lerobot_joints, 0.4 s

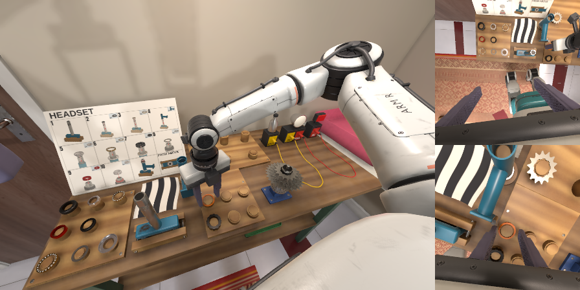R joints 110 33 -118 115 99 -69 72, 392 -133 34, 0 -1 -100, 7 -100 1, 52. L joints 153 36 -104 101 -36 105 -114, 304 154 385, 0 0 -100, 0 -100 0, 128. Torso joints 307. Base. Camera 146 -39 474, 68 -35 -64, -46 -89 0
{"right_j1.pos": 109.8, "right_j2.pos": 33.4, "right_j3.pos": -118.2, "right_j4.pos": 115.1, "right_j5.pos": 98.6, "right_j6.pos": -68.6, "right_j7.pos": 71.8, "right_grip.pos": 41, "left_j1.pos": 152.5, "left_j2.pos": 36.3, "left_j3.pos": -103.8, "left_j4.pos": 100.7, "left_j5.pos": -36.4, "left_j6.pos": 105.0, "left_j7.pos": -114.3, "left_grip.pos": 100, "t1.pos": 307.2, "forward.pos": 0.0, "left.pos": 0.0, "turn_left.pos": 0.0}

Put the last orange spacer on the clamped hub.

{"right_j1.pos": 108.8, "right_j2.pos": 33.3, "right_j3.pos": -118.7, "right_j4.pos": 114.9, "right_j5.pos": 97.4, "right_j6.pos": -67.8, "right_j7.pos": 72.1, "right_grip.pos": 41, "left_j1.pos": 152.5, "left_j2.pos": 36.3, "left_j3.pos": -103.8, "left_j4.pos": 100.7, "left_j5.pos": -36.4, "left_j6.pos": 105.0, "left_j7.pos": -114.3, "left_grip.pos": 100, "t1.pos": 307.2, "forward.pos": -0.2, "left.pos": 0.0, "turn_left.pos": 0.0}
